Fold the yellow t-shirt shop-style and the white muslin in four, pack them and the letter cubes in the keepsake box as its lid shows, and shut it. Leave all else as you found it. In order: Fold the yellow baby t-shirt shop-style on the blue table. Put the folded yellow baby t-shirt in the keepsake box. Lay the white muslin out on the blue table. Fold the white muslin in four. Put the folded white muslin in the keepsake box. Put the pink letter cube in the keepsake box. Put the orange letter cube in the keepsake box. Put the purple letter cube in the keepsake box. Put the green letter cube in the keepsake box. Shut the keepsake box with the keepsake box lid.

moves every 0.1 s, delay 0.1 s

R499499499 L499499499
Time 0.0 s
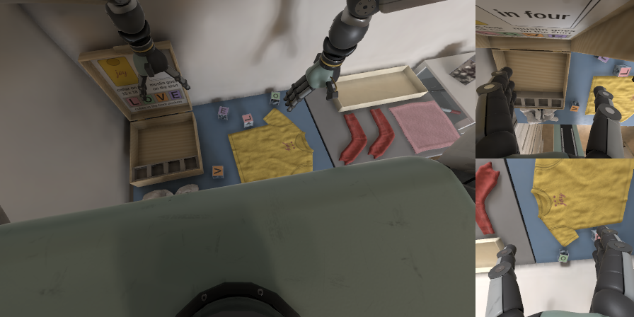C569 R564622353499600501402499482126t500425645i523574647m500574647r477574647e612510310 L441620362500600500598500518126t500576645i523426647m500426647r477426647e408517300 E490568

B496500500
B485500500
B470500500
L501496493 B456500500
B448500500
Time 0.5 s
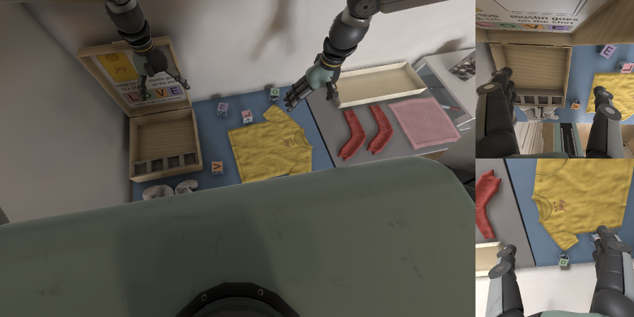C569 R565623352499600500402499482126t500425645i523574647m500574647r477574647e613509306 L441620360500600500598500517126t500576645i523426647m500426647r477426647e408516297 E490568

B442500499
B442500499
R499501502 B448500500
B457500500
B469500500
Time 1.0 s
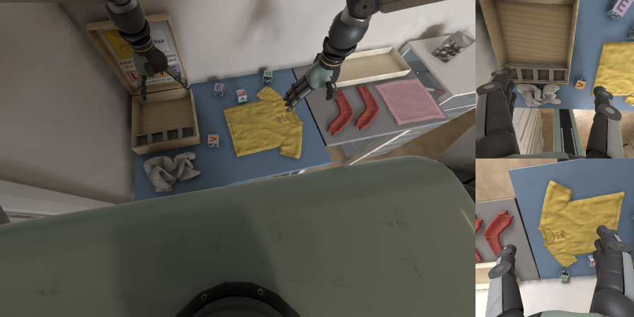C568 R564622354499600501402499482126t500425645i523574647m500574647r477574647e611510312 L440619363500600501598500518126t500576645i523426647m500426647r477426647e408517302 E490568

B483500500
hold
hold
L499501501
hold
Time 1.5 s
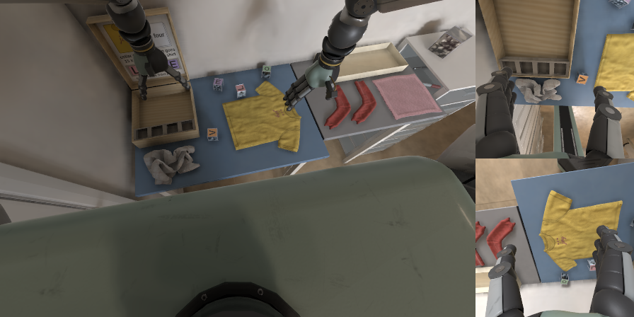C569 R564623354499600500402499482126t500425645i523574647m500574647r477574647e611510309 L441621362500600500598500518126t500576645i523426647m500426647r477426647e409517300 E490568

hold
hold
hold
hold
hold
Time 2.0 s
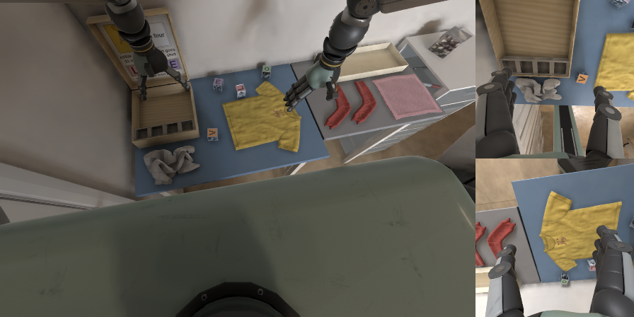C569 R564622353499600501402499482126t500425645i523574647m500574647r477574647e612510310 L441620362500600500598500518126t500576645i523426647m500426647r477426647e408517301 E490568

hold
E506492
E520473
E535453
E540446
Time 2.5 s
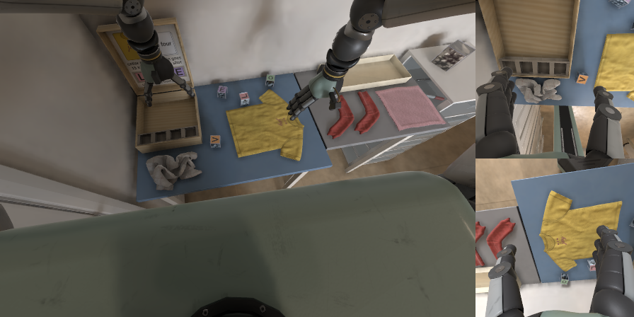C561 R575624345499600500400499491126t500425645i523574647m500574647r477574647e618512297 L453622365500600500600500508126t500576645i523426647m500426647r477426647e414519307 E495561

E530460
hold
hold
hold
hold
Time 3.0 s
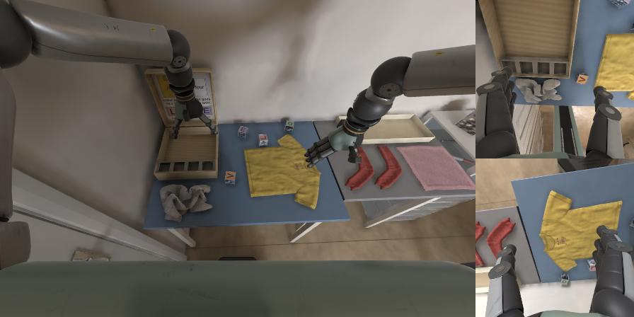C555 R584627337499600500400499499126t500425645i523574647m500574647r477574647e623514286 L464624367500600500600500500126t500576645i523426647m500426647r477426647e421521312 E500555

hold
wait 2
B503495500
B509485500
B516474500
B522465500
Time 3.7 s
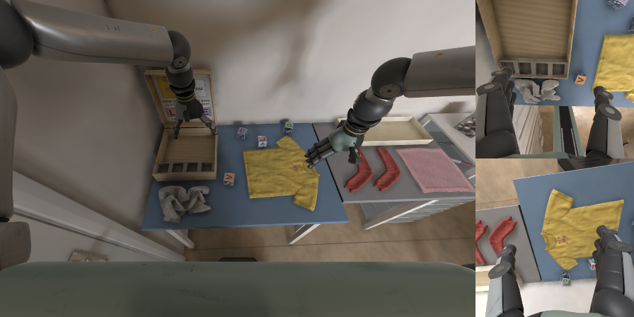C555 R585626338500600501400500499126t500425645i523574647m500574647r477574647e625514288 L464624367501600501600499500126t500576645i523426647m500426647r477426647e423521313 E500555

B528458500
B532452500
B533448500
B534447500
B533448500
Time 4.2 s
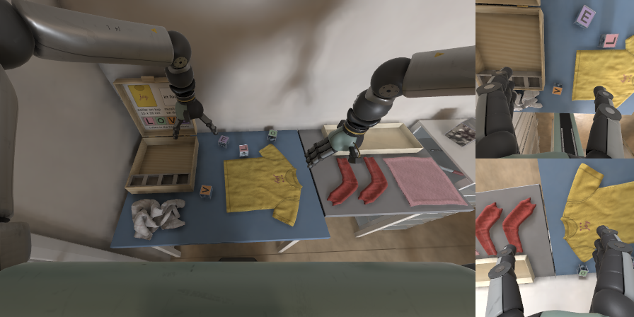C555 R584627337499600500400499499126t500425645i523574647m500574647r477574647e623514286 L463624367500600500600500500126t500576645i523426647m500426647r477426647e421521311 E500555

B532450500
B529454500
B526460500
B521467500
B515477500
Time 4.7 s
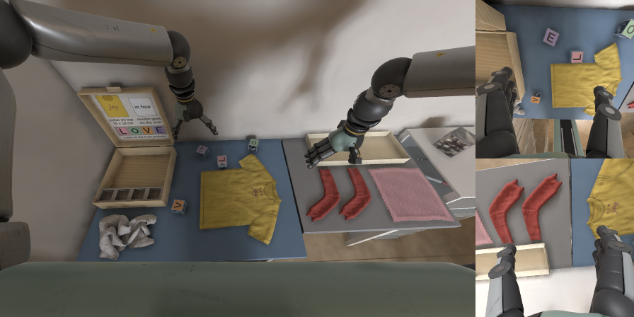C556 R583627337499600500400499499126t500425645i523574647m500574647r477574647e620514284 L463624366500600500600500500126t500576645i523426647m500426647r477426647e418521310 E500555

B508488500
hold
hold
hold
hold
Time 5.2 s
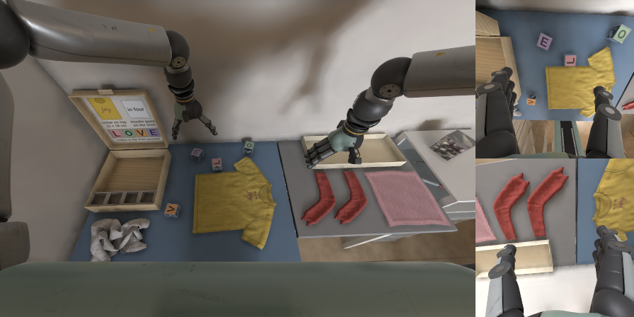C555 R584626337500600501400500499126t500425645i523574647m500574647r477574647e624514287 L464624367500600501600500501126t500576645i523426647m500426647r477426647e421521312 E500555

hold
hold
hold
hold
hold
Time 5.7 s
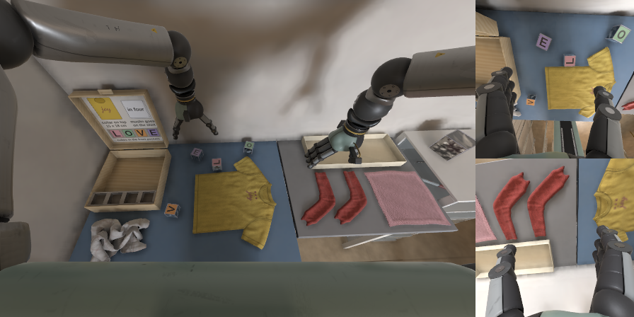C555 R584627337499600500400499499126t500425645i523574647m500574647r477574647e623514286 L463624366500600500600500500126t500576645i523426647m500426647r477426647e420521311 E500555

hold
R499501499 L499501499
R500507500e498508503 L500507499e503510502
R500516499e498517503 L500516499e503518502
R499522499e498522503 L499523499e503523502
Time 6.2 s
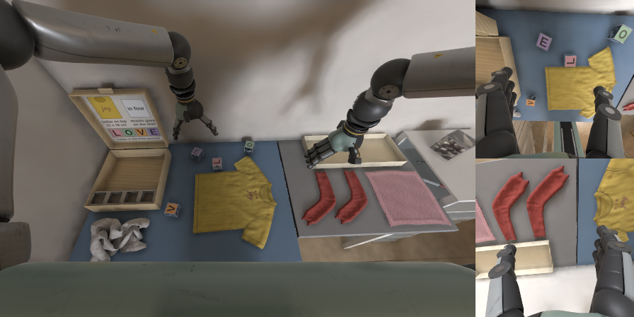C555 R584627337499600500400499499126t500425645i523574647m500574647r477574647e623514287 L464625367500600500600500500126t500576645i523426647m500426647r477426647e421521312 E500555

R499523499e498523504 L499524499e503524502
R499521499e498521503 L499521499e502523502
R499518499e498520502 L500518499e502521501
R499517498e498520501 L499517498e502521501
R499513498e499518499 L499513498e502518500
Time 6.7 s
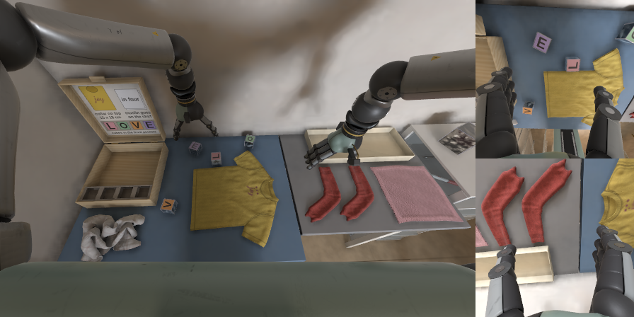C555 R584628337499600500400499499126t500425645i523574647m500574647r477574647e623515287 L464625367500600500600500500126t500576645i523426647m500426647r477426647e421521312 E500555

R500505499
hold
hold
hold
hold
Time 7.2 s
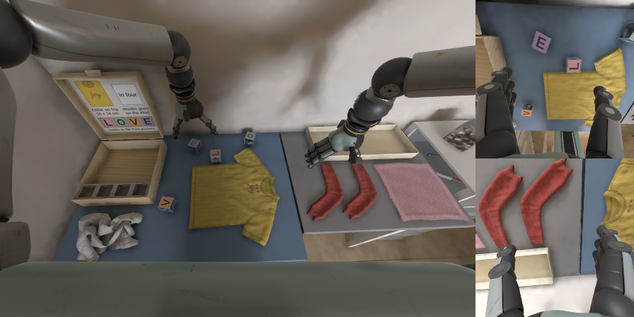C555 R584627337499600501400499499126t500425645i523574647m500574647r477574647e623514286 L463624367500600500600500500126t500576645i523426647m500426647r477426647e421521312 E500555

hold
E500494
E500487
E500487
hold
hold
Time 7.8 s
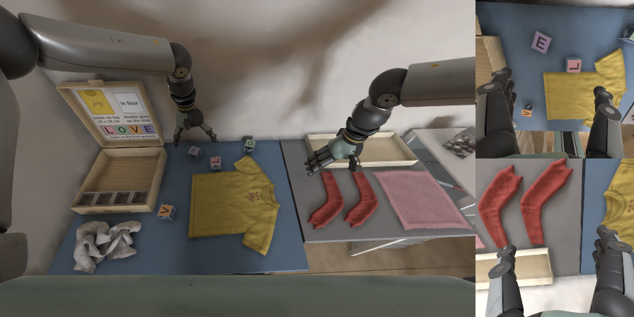C553 R584628337499600500400499499126t500425645i523574647m500574647r477574647e623515286 L464625366500600500600500500126t500576645i523426647m500426647r477426647e421522311 E500552

hold
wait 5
R501498498500501500500
R505497498501502500500
R508497498501503499500
R511496498501504499500
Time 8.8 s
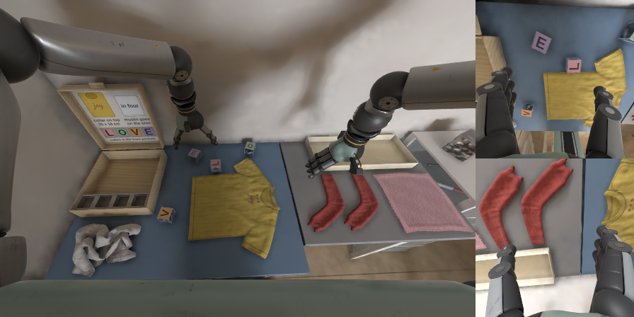C553 R586627336499600501400499501126t500425645i523574647m500574647r477574647e625515284 L464625366500600500600500500126t500576645i523426647m500426647r477426647e421522311 E500552

R514495497501505500500e504497492
R517495496501506500500e506497490
R519494495502506499500e507497488
R521494493502507499500e508498486
R522494492502509500500e510499484
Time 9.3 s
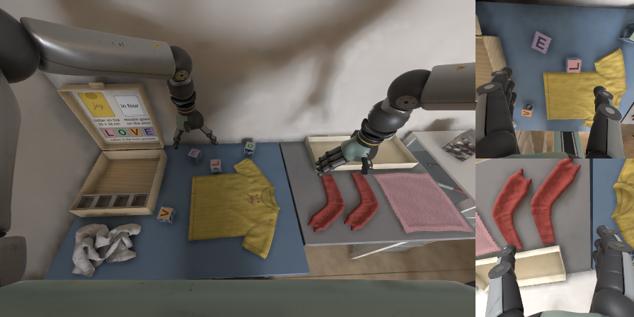C553 R595625335501600504401500511126t500425645i523574647m500574647r477574647e629514276 L463625366500600500600500500126t500576645i523426647m500426647r477426647e421522311 E500552

R523495490502510500500e511500482
R523496489502510501500e511501480
R521497487502510502500e511502479
R521498486501511502500e513505478
R518500485501512502500e513508478
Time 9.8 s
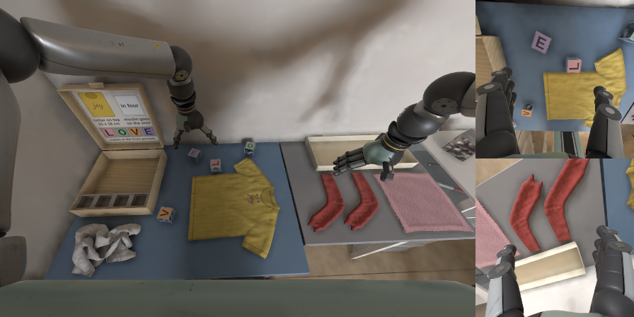C552 R609623329499600507405496532126t500425645i523574647m500574647r477574647e637515263 L463625366500600500600500500126t500576645i523426647m500426647r477426647e421522311 E500552

R515503484501512503500e513510477
R512505483501511505500e513513476
R508507482501511506500e513516476
R502510482501511506500e512519478
R496512484501511507500e510522481
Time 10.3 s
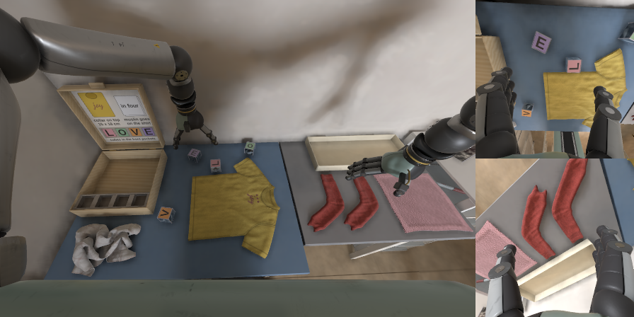C552 R615627321490599510416486552126t500425645i523574647m500574647r477574647e645524249 L463625366500600500600500500126t500576645i523426647m500426647r477426647e421522311 E500552

R490514485500509508500e509525484 L499500499
R484515487500508509500e509529485
R478516488500507510500e508533487
R471516491499506511500e506536493
R464516493499504511500e504539498
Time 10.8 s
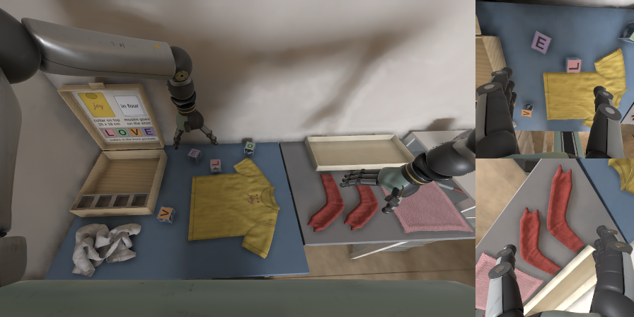C552 R607635315476596513427474563126t500425645i523574647m500574647r477574647e649540241 L463625366500600500600500500126t500576645i523426647m500426647r477426647e421522311 E500552

R459515495499502511500e504541501
R454512497499501511500e501542504
R448510498499499511500e498542510
R445505501499497511500e495539517
R442503500499495510500e493535522
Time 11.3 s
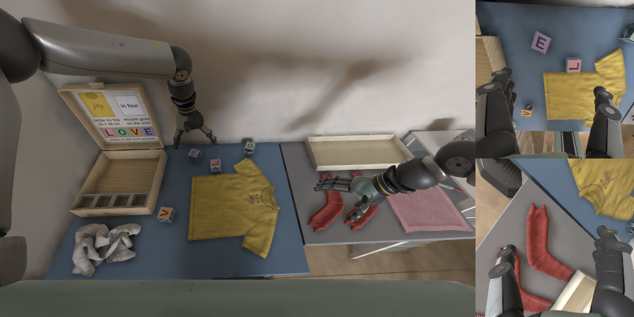C552 R582642314457590511435461565126t500425645i523574647m500574647r477574647e649560245 L463625366500600500600500500126t500576645i523426647m500426647r477426647e421522311 E500552

R441500499499494509500e491530526
R441496498500493508500e488527530
R441494496500491507500e486524533
R443493493500490505500e484519537
R448492492500489503500e483512539
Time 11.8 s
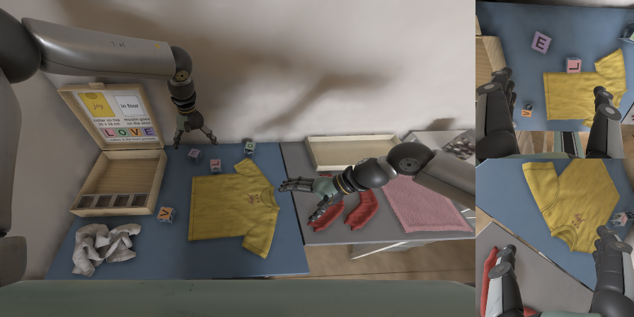C552 R550641313443582502433452557126t500425645i523574647m500574647r477574647e642574261 L463625366500600500600500500126t500576645i523426647m500426647r477426647e421522311 E500552

R451491490500488502500e481507540
R456491488501488500500e480503539
R461491486502488499500e479497539
R466492485502488497500e478492539
R472494484502488496500e476488538
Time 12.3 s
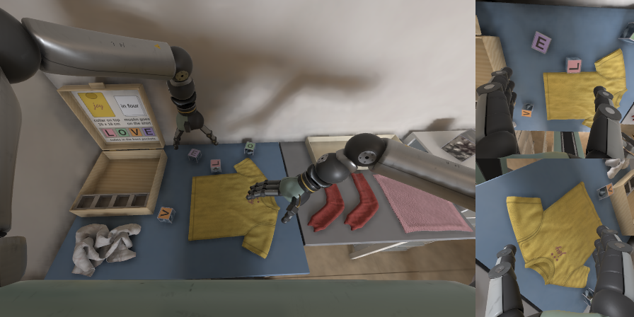C552 R526637306443582490422451540126t500425645i523574647m500574647r477574647e631574283 L464625366500600500600500500126t500576645i523426647m500426647r477426647e421522311 E500552

R479496485503488495500e477485534
R484498486503488493500e477481533
R489499487504489492500e477479530
R494500489504490492500e476476527
R499501491504491491500e479474523
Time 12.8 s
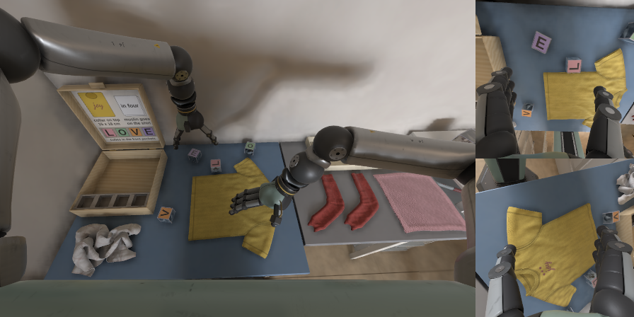C553 R517636298457589485410459518126t500425645i523574647m500574647r477574647e619563299 L464625366500600500600500500126t500576645i523426647m500426647r477426647e421522311 E500552

R503502493505492490500e476473522
R506502495505492490500e478475518
R508502497505493491500e481475515
R510502498505494491500e481475512
R512501500505495491500e482473510
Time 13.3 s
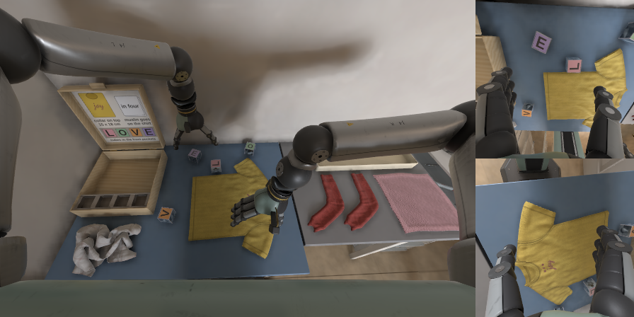C552 R520638296475596488403475502126t500425645i523574647m500574647r477574647e607549309 L464625366500600500600500500126t500576645i523426647m500426647r477426647e421522311 E500552

R513500502504496491500e483475508
R514500503504496491500e484478506
R513500503504497492500e486482505
R512499503504497493500e487482504
R511499503504498494500e489485503
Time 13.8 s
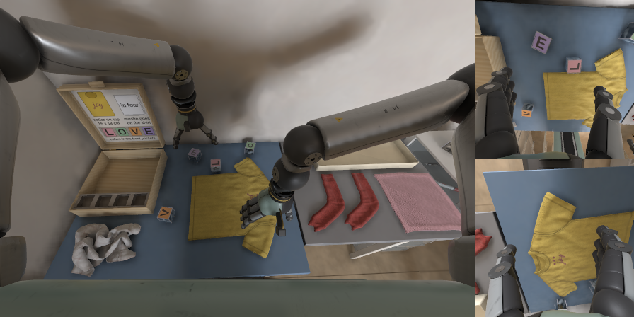C553 R528638298493600495401492493126t500425645i523574647m500574647r477574647e599537312 L464625366500600500600500500126t500576645i523426647m500426647r477426647e421522311 E500552

R510500503503498495500e491488501
R508499502502499496500e493490501
R506498502502499497500e495493500
R504499501502499498500e496495501
R502499500
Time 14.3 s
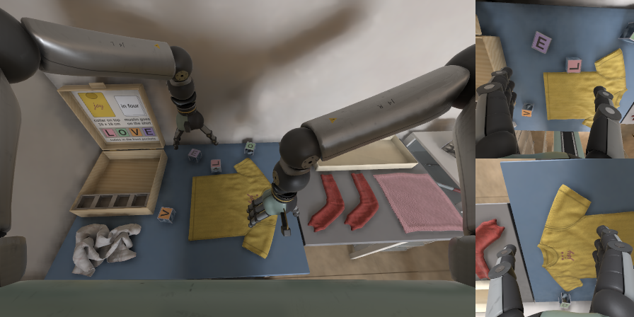C553 R532638300499600500401499490126t500425645i523574647m500574647r477574647e595531312 L464625366500600500600500500126t500576645i523426647m500426647r477426647e421521311 E500552

hold
hold
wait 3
R500499498
hold
R500499498
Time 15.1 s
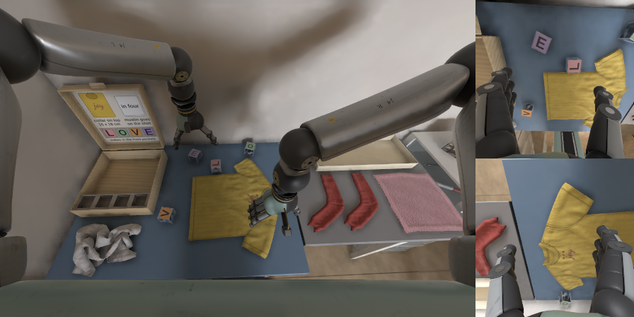C553 R532638300500600500401500490126t500425645i523574647m500574647r477574647e595532312 L464626366500600500600500500126t500576645i523426647m500426647r477426647e421522311 E500552

hold
hold
R500500499 L509501497
R500501499 L519502496500499500500
R500502499 L523503496
R500502499 L522504496
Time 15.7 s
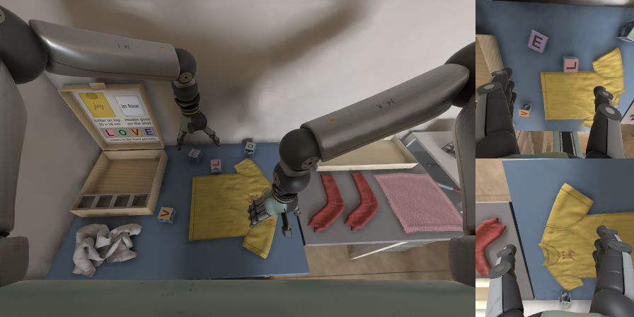C552 R532639300500600500401500490126t500425645i523574647m500574647r477574647e595532312 L470627365500600500600500501126t500576645i523426647m500426647r477426647e425523313 E500552

R500502499 L521505496500499500500
R499503499 L520505496
R499503499 L519505496500499500500
R499504499 L520506495500499500500
R500504499 L520506495
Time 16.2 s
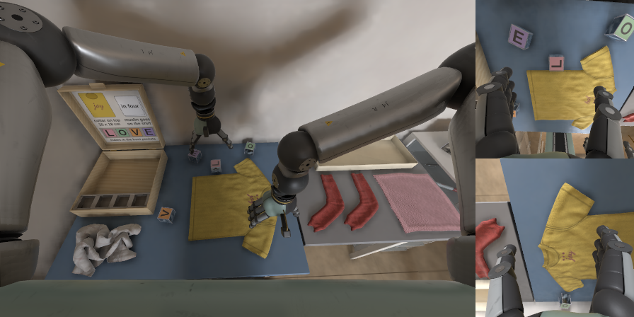C553 R532641300500600500401500490126t500425645i523574647m500574647r477574647e594534313 L480630364500600500600500503126t500576645i523426647m500426647r477426647e433526315 E500552

R500504498 L519506496500499500500
R499504498 L518507496
R499504499 L518508496501499500500
R499505499 L518508496
R499505499500500499500 L517507496500499500500
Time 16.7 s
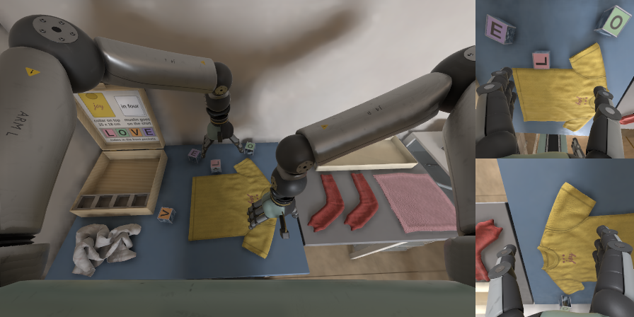C553 R532643300500600500400500490126t500425645i523574647m500574647r477574647e594536314 L491634362500600500600500504126t500576645i523426647m500426647r477426647e441530317 E500552

R499505499 L517508495
R499505499 L517509496500499500500t500499500
R499505499t500501500i500499500m500499500r500499500 L517509496i500501500m500501500r500501500
R499506499 L517509496t500498500i500502500m500502500r500502500
R499506499t500505500i500495500m500495500r500495500 L516509496500499499500t500495500i500505500m500505500r500505500
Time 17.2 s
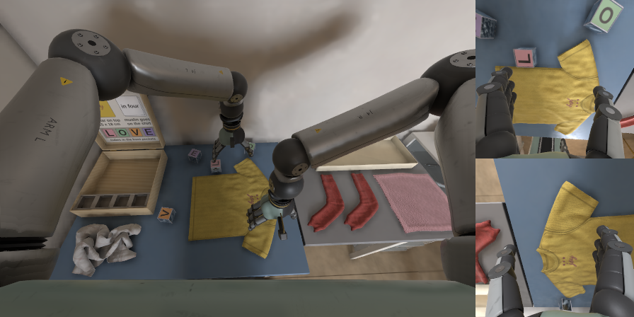C553 R531647300501600500400501490126t500425645i523573647m500573647r477573647e592538315 L501639360499600500600501506126t500575645i523427647m500427647r477427647e449534318 E500552

R499506498t500506500i500494500m500494500r500494500 L516509496t500494500i500506500m500506500r500506500
R499507499t500508500i500492500m500492500r500492500 L514510496t500492500i500508500m500508500r500508500
R499507499t500509500i500491500m500491500r500491500 L515511496501499500500t500490500i500509500m500509500r500509500
R499508499t500509500i500490500m500490500r500490500 L515513496t500491500i500510500m500510500r500510500
R499509498t500508499i500489499m500489499r500489499 L515513496t500492500i500511500m500511500r500511500
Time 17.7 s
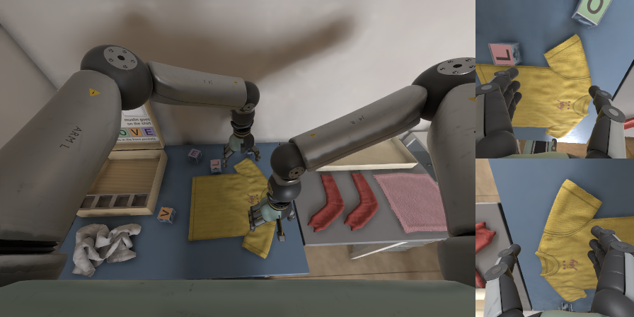C553 R531651300501600500400501490106t500437646i523560647m500560647r477560647e591542315 L510646359500600500600500508106t500563645i523440647m500440647r477440647e457540318 E500552

R499509499t500507499i500489499m500489499r500489499 L514513496t500494500i500511500m500511500r500511500
R499509499t500506500i500489500m500489500r500489500 L513514496500499500500t500494500i500511500m500511500r500511500
R499510499t500507500i500490500m500490500r500490500e499506501 L513515496t500494500i500511500m500511500r500511500
R499510499t500508499i500489500m500489500r500489500e498506501 L513515496t500493499i500511500m500511500r500511500
R498510499t500509500i500488500m500488500r500488500e499507501 L512515496t500492499i500511500m500511500r500511500
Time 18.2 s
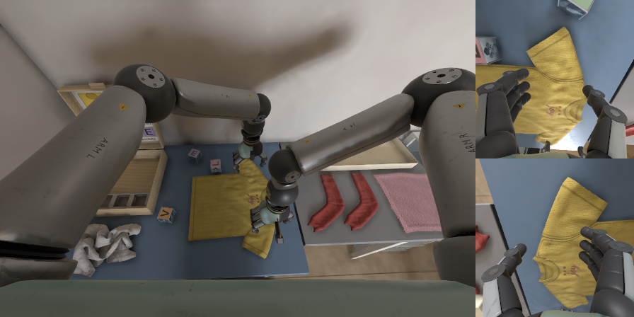C553 R531656300501600500400501490084t500445645i523546647m500546647r477546647e590545316 L518653358500600500600500509084t500555646i523454647m500454647r477454647e465547317 E500552

R498510499t500509500i500488500m500488500r500488500e499507501 L512516496500499500500t500491500i500511500m500511500r500511500
R499511499t500510500i500488500m500488500r500488500 L512517496t500490500i500512500m500512500r500512500e516523495
R499511499t500510500i500495500m500495500r500495500 L512516496t500490500i500506500m500506500r500506500e513525495
R499507499t500510500i500495500m500495500r500495500 L506509496t500490500i500505500m500505500r500505500e508515497
Rt500510500i500496500m500496500r500496500 L501502498t500490500i500504500m500504500r500504500
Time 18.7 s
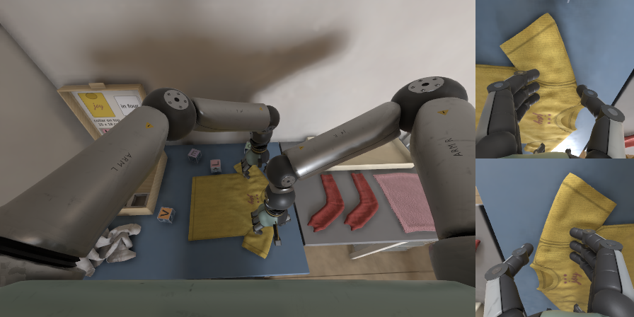C553 R531662300501600500400501490056t500457645i523532647m500532647r477532647e589549316 L524662356500600499600500509057t500543645i523468647m500468647r477468647e472555315 E500552

Rt500511500 Lt500489500
Rt500503500i500498500m500498500r500498500 Lt500497499
Rt500510498i500494499m500494499r500494499 Lt500490498i500506499m500506499r500506499
Rt500502500i500499500m500499500r500499500 Lt500498500i500501500m500501500r500501500
Rt500503500i500499500m500499500r500499500 Lt500498500i500501500m500501500r500501500
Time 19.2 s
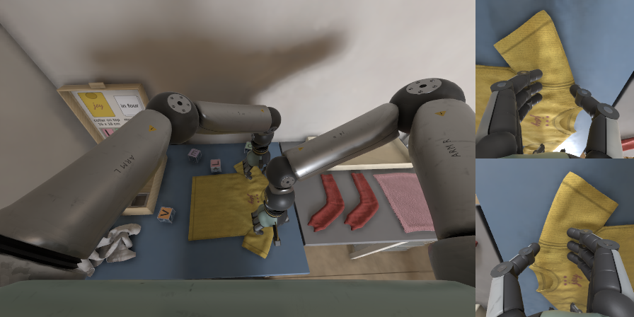C553 R531662300501600500400500490040t500468645i523526646m500526646r477526646e589550316 L524662356500600500600500509041t500532644i523474647m500474647r477474647e472556315 E500552

R498499499i500502500m500502500r500502500 L498498498t500499501i500498500m500498500r500498500
Rt500501500i500502500m500502500r500502500
R499499499
Lt500499500
hold
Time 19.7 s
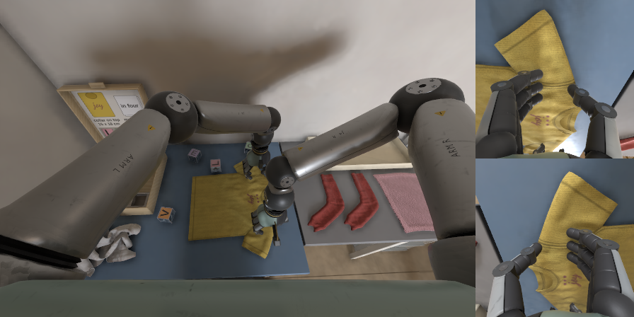C553 R530662300501600500400500490040t500470645i523528646m500528646r477528646e589550317 L524662356500600500600500509040t500530645i523472647m500472647r477472647e471556315 E500552

R499501499 L498501499
R498505499 L497505499
R497507499 L497508499
R497507499 L498509498
R498506499 L498507498
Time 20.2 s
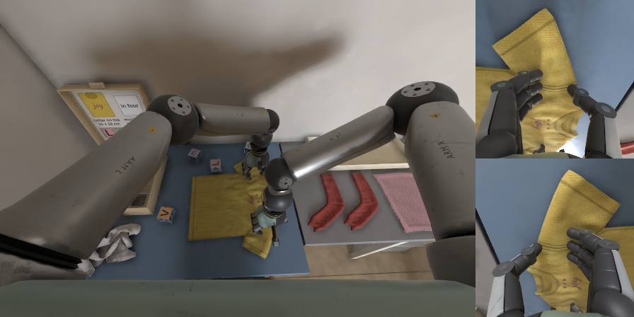C553 R530665300501600500400501490040t500470645i523528646m500528646r477528646e588552317 L524666356500600499600500510040t500530645i523472647m500472647r477472647e472558315 E500552

R499504499 L499504499
R499502500
R499502500
Ri500501501m500501501r500501501
Li500499500r500499500
L499502498m500499500
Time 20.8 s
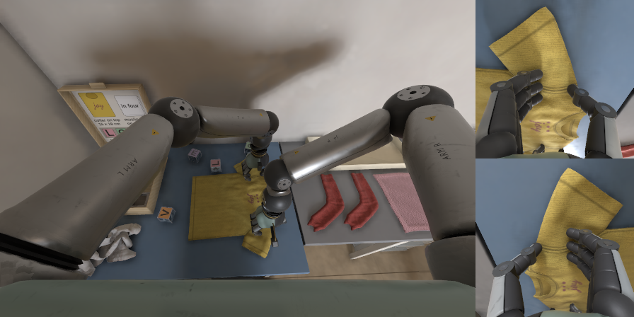C552 R529666300500600500400500490039t500470645i523527646m500527646r477527646e588553317 L524666356500600500600500510040t500530645i523472646m500472646r477472646e472559315 E500552

Rm500502501r500502501
R500501499i500502501 Li500499501
hold
Rm500502501r500502501 Lm500500501
Ri500502501
Rm500502501r500502501 Lr500500501
Rt500503500i500499500m500499500r500499500 Lt500497500i500502500m500502500r500502500
Rt500506499i500497499m500497499r500497499 Lt500494499i500503500m500503500
Rt500511497i500494498m500494498r500494498 Lt500488497i500506499m500506499r500506499
R500501500t500514496i500492498m500492498r500492498 L499501499t500485495i500508498m500508498r500508498
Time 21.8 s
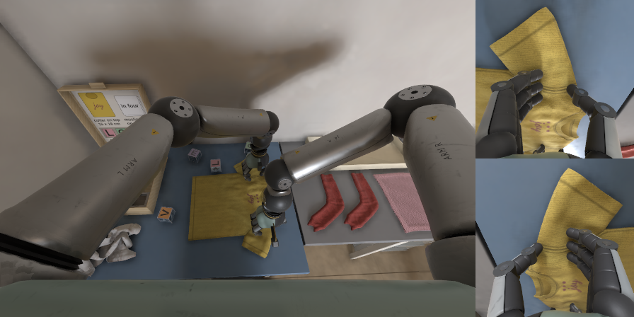C552 R530666300500600500400500490035t500473645i523526646m500526646r477526646e588553317 L523666356500600500600500510036t500527645i523473647m500473647r477473646e472558315 E500552

Rt500517494i500490498m500490498r500490498 Lt500482494i500511497m500511497r500510497
R500500499t500513496i500491499m500491499r500492499 L500501498t500488496r500508498
Rt500507499r500494500 L500501498t500495500i500505500m500505500r500504500
R499501499t500500502i500497501m500498501r500497501 Lt500502502i500501501m500501501r500501501
R499501499t500496503r500499501 L499501499t500505504
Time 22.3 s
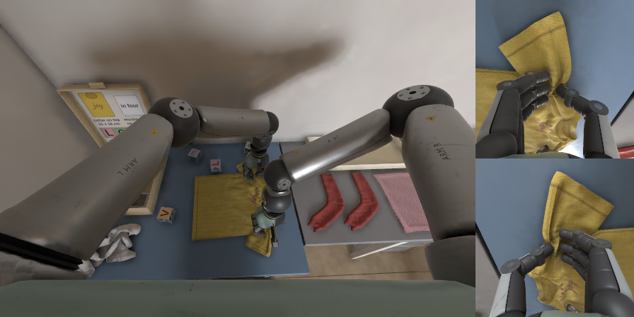C552 R530666300500600500400500490008t500490640i523515644m500515644r477515644e587553317 L523666356500600500600500510009t500511640i523484644m500484644r477483644e472559315 E500552

Ri500500501r500500501 Li500499502r500500502
Rt500496502i500501501m500501501 Lt500504502m500499501r500499501
R500502499t500496502r500501501 Lr500499501
Rt500496502i500502501 Lt500503501m500499501r500499501
Rm500502501r500502501 Lt500503501
Rt500497501 Lt500503501i500498501m500499501r500498501
R500501499t500496501i500504502m500504502r500504502 Lt500504501i500497501m500497501
Rt500495501i500506501m500506501r500505501 Lt500506502i500496501m500496501r500496501
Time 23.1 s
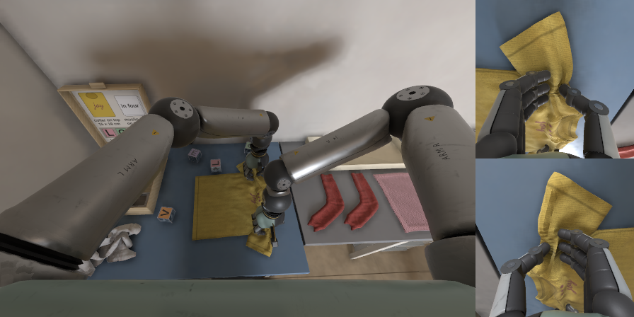C552 R530667300500600500400500490013t500483644i523514645m500514645r477515645e588553317 L524666356500600500600500510015t500516643i523484645m500484645r477483646e472559315 E500552

R500502499t500495501i500506501m500506501r500506501 L499502499i500495501
Rt500496501i500507501m500506501r500506501 Lt500506501i500495501m500496501r500496501
R499501499t500496501m500506502r500506502 Lt500506501i500495501m500496501r500496501
Rt500500501i500502501m500502501r500502501 L498502498t500502501i500498501m500498501r500498501
Rt500506498i500498500m500499500r500499500 Lt500496499i500501500m500501500r500501500
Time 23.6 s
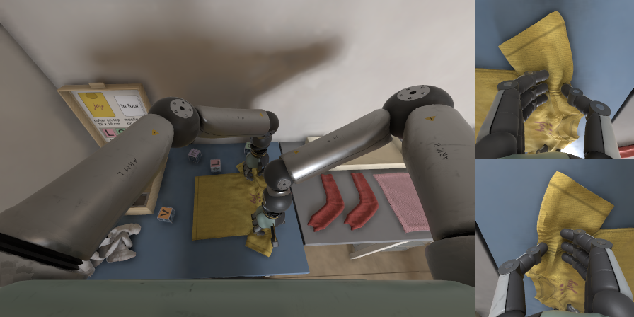C552 R530666300500600500400500490023t500479645i523519646m500519646r477519646e588553317 L524666356500600500600500510022t500521644i523481646m500481646r477481646e472559315 E500552

Rt500511496i500495499m500496499r500496499 Lt500490497i500504499m500504499r500504499
Rt500513495i500494499m500494499r500494499 Lt500485495i500507498m500507498r500507498
Rt500516493i500491498m500491498r500491498 L499501499t500481492i500510497m500510497r500510497
Rt500514494i500492498m500492498r500492498 Lt500484493i500509498m500509498r500509498
Rt500513494i500491497m500491497r500491497 L500501499t500487494i500508498m500508498r500509498
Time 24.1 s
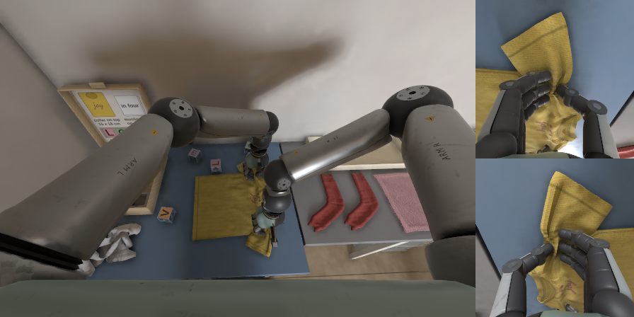C552 R530667300500600500400500490001t500493639i523512644m500512644r477512644e588553317 L523666356500600500600500510000t500506639i523489644m500488644r477488644e472559315 E500552

R500501499t500509497m500493498r500494498 Lt500491497i500506499m500508498
Rt500507498i500496499r500496499 L499501498t500494498m500508498
Rt500504500i500499501m500493499r500499501 Lt500497500i500501501m500508499r500501501
Rt500502500i500501501m500494499r500501501 L499502499t500499501i500499501m500507499r500500501
R499502499t500500501i500502502r500501502 Lt500501502i500498502m500505500r500498502
